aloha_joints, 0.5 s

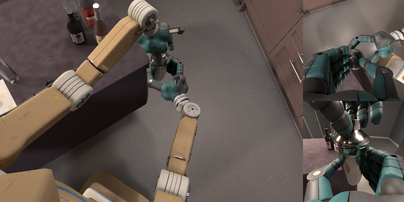R joints 42 -3 35 91 -43 -11, 728 92 191, 53 82 -21, 84 -55 0, 69, tips 0 -51 180, 43 44 184, 14 45 184, -14 44 184, -43 44 184. L joints 60 8 55 -158 98 -132, 728 103 312, 20 -21 -96, -84 -53 -6, 30, tips 0 31 180, 43 -24 183, 14 -24 183, -14 -24 183, -43 -24 183. Torso joints 747. Camera 202 -123 1225, 33 15 -93, 52 -85 5
[1.051, 0.132, 0.966, -2.751, 1.704, -2.304, 0.19, 0.000, 0.031, 0.180, 0.043, -0.024, 0.183, 0.014, -0.024, 0.183, -0.014, -0.024, 0.183, -0.043, -0.024, 0.183, 0.729, -0.050, 0.603, 1.593, -0.750, -0.185, 0.44, 0.000, -0.051, 0.180, 0.043, 0.044, 0.184, 0.014, 0.045, 0.184, -0.014, 0.044, 0.184, -0.043, 0.044, 0.184, 0.747]

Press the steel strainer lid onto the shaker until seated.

[1.041, 0.126, 0.938, -2.758, 1.677, -2.315, 0.10, 0.000, 0.022, 0.177, 0.043, -0.021, 0.182, 0.014, -0.021, 0.182, -0.014, -0.021, 0.182, -0.043, -0.021, 0.182, 0.729, -0.049, 0.607, 1.597, -0.752, -0.188, 0.35, 0.000, -0.027, 0.176, 0.043, 0.034, 0.182, 0.014, 0.034, 0.182, -0.014, 0.033, 0.181, -0.043, 0.034, 0.182, 0.747]
